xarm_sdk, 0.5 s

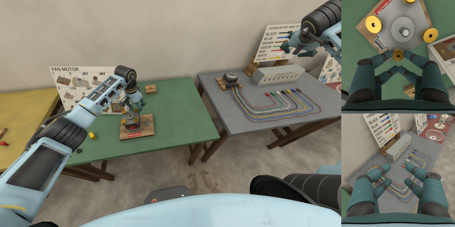R 523 -609 1239, 47 -67 -57, -82 -58 0, 28, tips 18 -22 131, 19 22 131, -19 22 131, -19 -23 131. L 580 101 939, 0 0 -100, 58 82 0, 18, tips 19 17 130, 19 -17 130, -19 -5 127, -19 6 126. Base. Camera 128 -14 1444, 60 -10 -79, -17 -99 0
right.set_servo_cartesian([523.2, -608.9, 1239.2, 179.9, -55.1, -54.7])
right.set_gripper_position(215)
right.move_thumb(18.4, -22.1, 130.8)
right.move_index(18.6, 22.3, 131.2)
right.move_middle(-18.6, 22.2, 130.6)
right.move_ring(-18.6, -22.6, 130.8)
left.set_servo_cartesian([580.3, 100.8, 939.4, 179.9, 0.1, 144.8])
left.set_gripper_position(137)
left.move_thumb(18.6, 17.3, 129.8)
left.move_index(18.6, -17.0, 130.2)
left.move_middle(-18.6, -5.1, 126.6)
left.move_ring(-18.6, 5.7, 126.3)
base.move(0.0, 0.0, 0.0)

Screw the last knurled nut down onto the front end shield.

right.set_servo_cartesian([522.9, -609.3, 1239.2, 180.0, -55.0, -54.8])
right.set_gripper_position(213)
right.move_thumb(18.3, -22.3, 130.9)
right.move_index(18.6, 22.2, 131.3)
right.move_middle(-18.6, 22.5, 130.7)
right.move_ring(-18.6, -21.8, 130.7)
left.set_servo_cartesian([559.5, 92.6, 939.7, 179.9, -0.1, 72.3])
left.set_gripper_position(33)
left.move_thumb(18.8, 10.4, 128.2)
left.move_index(18.6, -5.8, 126.8)
left.move_middle(-18.6, -3.0, 126.0)
left.move_ring(-18.6, 3.5, 125.8)
